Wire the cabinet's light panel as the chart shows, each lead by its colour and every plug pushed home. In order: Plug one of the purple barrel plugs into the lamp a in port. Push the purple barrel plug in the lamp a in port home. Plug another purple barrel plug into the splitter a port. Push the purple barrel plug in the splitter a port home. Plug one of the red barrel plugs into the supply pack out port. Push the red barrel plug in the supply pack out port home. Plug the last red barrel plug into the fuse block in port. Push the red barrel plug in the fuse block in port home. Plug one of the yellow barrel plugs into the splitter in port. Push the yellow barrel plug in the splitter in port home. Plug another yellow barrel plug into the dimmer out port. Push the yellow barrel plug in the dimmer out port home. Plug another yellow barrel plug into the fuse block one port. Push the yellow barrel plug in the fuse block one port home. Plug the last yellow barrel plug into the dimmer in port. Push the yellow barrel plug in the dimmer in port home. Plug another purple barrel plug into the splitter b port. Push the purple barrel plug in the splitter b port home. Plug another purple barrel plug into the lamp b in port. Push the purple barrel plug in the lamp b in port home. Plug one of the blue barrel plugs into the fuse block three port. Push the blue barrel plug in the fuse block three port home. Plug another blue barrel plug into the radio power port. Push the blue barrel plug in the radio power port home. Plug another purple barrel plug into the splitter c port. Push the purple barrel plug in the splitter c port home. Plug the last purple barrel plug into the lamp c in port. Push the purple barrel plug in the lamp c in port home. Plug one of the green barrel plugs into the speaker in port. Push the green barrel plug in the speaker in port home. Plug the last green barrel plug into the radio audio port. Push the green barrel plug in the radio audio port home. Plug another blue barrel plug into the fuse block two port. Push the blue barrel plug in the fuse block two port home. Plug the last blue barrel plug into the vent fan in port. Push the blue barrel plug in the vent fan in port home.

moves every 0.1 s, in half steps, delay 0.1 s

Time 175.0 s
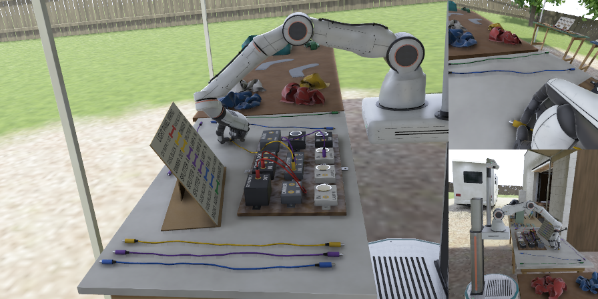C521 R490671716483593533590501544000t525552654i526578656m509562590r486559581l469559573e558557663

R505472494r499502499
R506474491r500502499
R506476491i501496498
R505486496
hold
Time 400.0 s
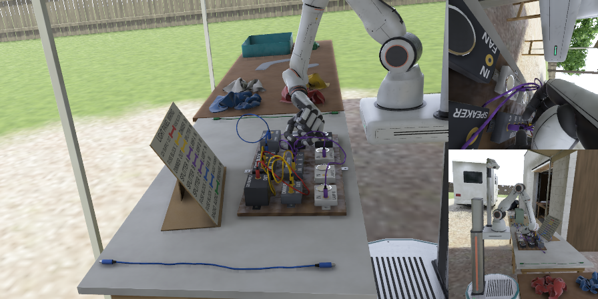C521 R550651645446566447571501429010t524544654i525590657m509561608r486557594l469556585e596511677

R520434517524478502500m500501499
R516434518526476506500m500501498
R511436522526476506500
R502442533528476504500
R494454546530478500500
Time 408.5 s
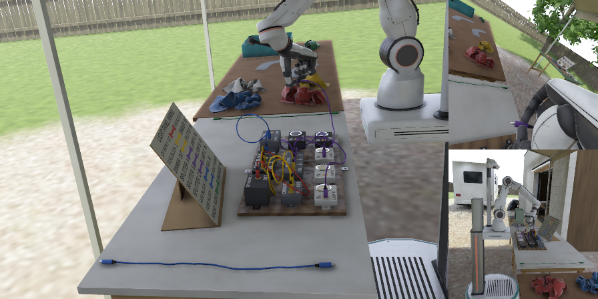C521 R560610687507598517570483570000t525553655i526580656m509564589r486561579l469559572e620497650

R532440422501470484500
R530450419500468483500
R527464418500468480500
R524474418500468480500
R519482417502470479500
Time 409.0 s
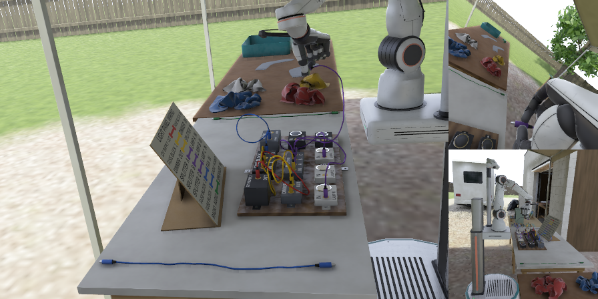C521 R568596668514597521546475585000t525553655i526580656m509564589r486561579l469559572e636495648

R518488415503470478500
R514498418505472476500
R513506419506474474500
R509514424506474474500
R506522434506474478500
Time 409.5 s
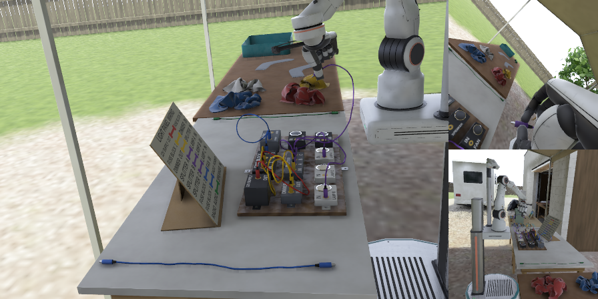C521 R573594644528590533511463592000t525553655i526580656m509564589r486561579l469559572e631495643

R506524444503472483500
R503522456499468486500
R503522463498464487500
R500526466497464490500
R500530466497464490500
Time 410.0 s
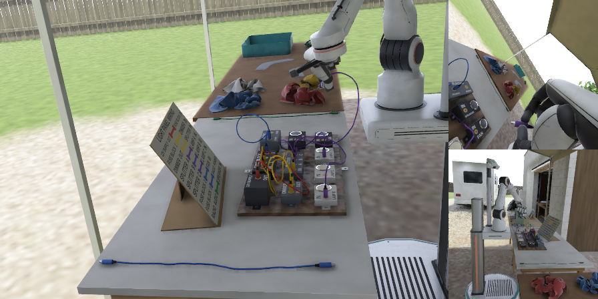C521 R574600631529584545478460589000t525553655i526580656m509564589r486561579l469559572e625497634

R498532467497464490500
R498536467498466487500
R496540468498466487500
R494544468497466485500
R494546468497466485500
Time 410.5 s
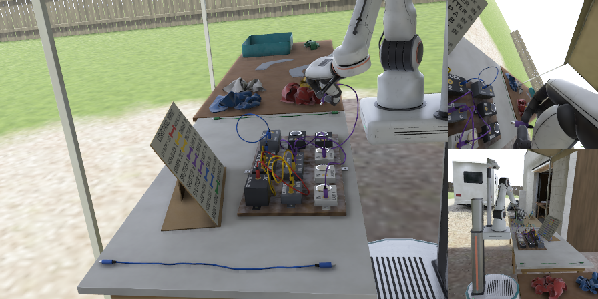C521 R573610623523581554446464576000t525553655i526580656m509564589r486561579l469559572e625499628

R492548466497466485500
R493552463495466484500
R492556461494466482500
R491558460494466482500
R491560460491468481500
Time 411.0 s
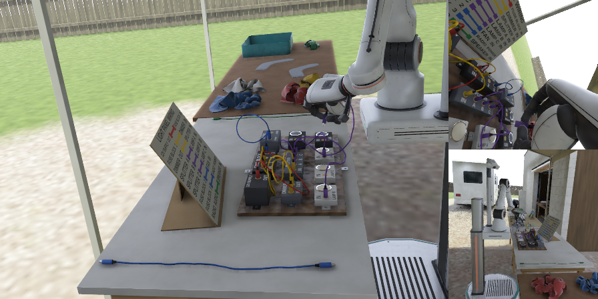C521 R570622614519578559422475558000t525553655i526580656m509564589r486561579l469559572e623502620

R489562458489468481500
R489566458489470481500
R492566461490472483500
R493566470489478485500
R496566481491484487500
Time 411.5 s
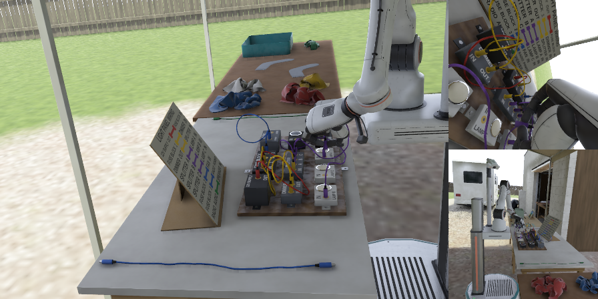C521 R567642602516578560405495532000t525553655i526580656m509564589r486561579l469559572e619506611

R499560491492492493500
R499554498
R500538503
R501524504
R502512503
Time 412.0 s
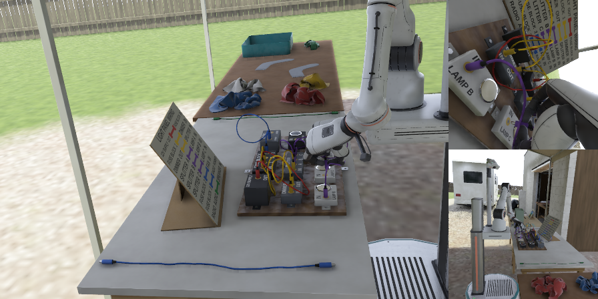C521 R567656600517579559404500527000t525553655i526580656m509564589r486561579l469559572e615512603

Rt500507496i501493497
R501498502t500504498i501496499
hold
hold
Rt500505498
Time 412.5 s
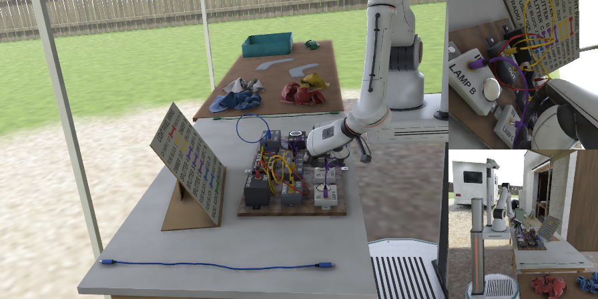C521 R567657600516580558404500527000t525552655i526581657m509564589r486561579l469559572e614513603

R500498503
hold
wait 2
R495504506
R491508511
R492510513
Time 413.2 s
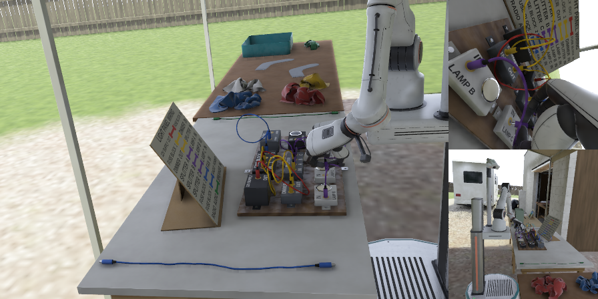C521 R566657601516580558404500527000t525552655i526581657m509564589r486561579l469559572e614513603

R495508511
R497508510
R499508508502498499500
R498504501512498496500
R500500493524500495500
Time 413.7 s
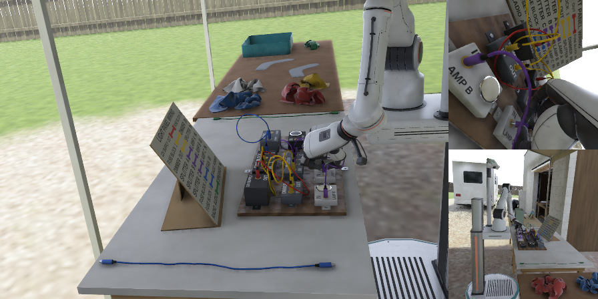C521 R565659603517579559404501527000t524553655i526581657m509564589r486561579l469559572e612514602

R501498487530500493500t501506497i501494497
R502500486531500492500t501507497i501493497
R502502489530500490500t501508497i501492496
R503502490529500492500t501509496i501491495
R504504495518500494500t502510496i502490495
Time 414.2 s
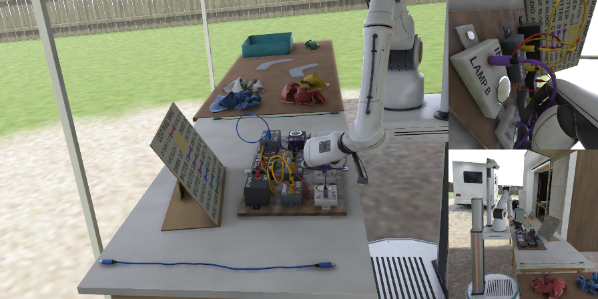C521 R565658601521561576404500527000t524553654i526581657m509564589r486561579l469559572e608525591

R502504499
hold
hold
R504502502
hold
